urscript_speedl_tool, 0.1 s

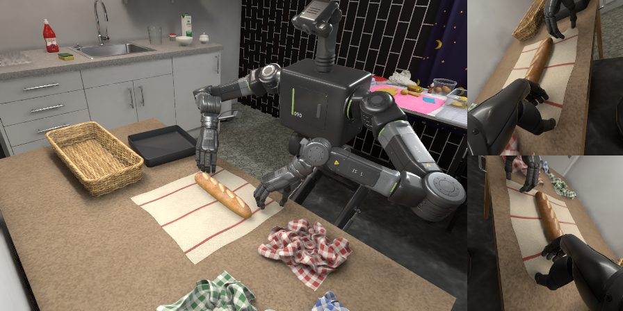R -58 583 934, 0 100 0, -1 0 -100, 38, tips 15 20 124, 21 73 126, 4 73 125, -13 74 121, -27 75 110. L 140 583 735, 0 100 0, 100 0 -8, 44, tips 15 -18 125, 21 -76 126, 4 -76 125, -13 -77 122, -28 -78 110. Base. Camera 603, 2 50 87, 100 -4 0

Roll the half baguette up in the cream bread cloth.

speedl(in_tool([0.000, 0.000, 0.010, 0.00, 0.00, 0.00]), a=5) # right
rq_move(152) # right
set_thumb([0.000, 0.000, 0.000]) # right
set_index([0.000, 0.000, 0.000]) # right
set_middle([0.000, 0.000, 0.000]) # right
set_ring([0.000, 0.000, 0.000]) # right
set_little([0.000, 0.000, 0.000]) # right
speedl(in_tool([0.001, -0.001, 0.013, 0.00, 0.00, 0.00]), a=5) # left
rq_move(138) # left
set_thumb([0.000, 0.000, 0.000]) # left
set_index([0.000, 0.000, 0.000]) # left
set_middle([0.000, 0.000, 0.000]) # left
set_ring([0.000, 0.000, 0.000]) # left
set_little([0.000, 0.000, 0.000]) # left
set_base([0.000, 0.000, 0.00])
